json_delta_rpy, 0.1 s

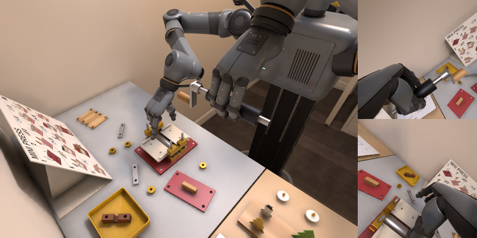R 528 -217 142, 2 -1 -100, 100 4 2, 67, tips 16 -12 122, 28 100 125, 6 44 70, -13 41 62. L 561 48 409, -1 -1 -100, -100 0 1, 24, tips 17 -25 124, 25 -64 125, 6 -65 124, -14 -65 121. Base. Camera 848 212 666, -50 -53 -68, -71 71 -3

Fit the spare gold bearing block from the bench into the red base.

{"right": {"position": {"x": 5.9, "y": -22.6, "z": 1.3}, "rotation": {"roll": -0.2, "pitch": 0.2, "yaw": 3.1}, "grip": 0.72}, "left": {"position": {"x": -4.5, "y": -23.8, "z": 1.1}, "grip": 0.09}}
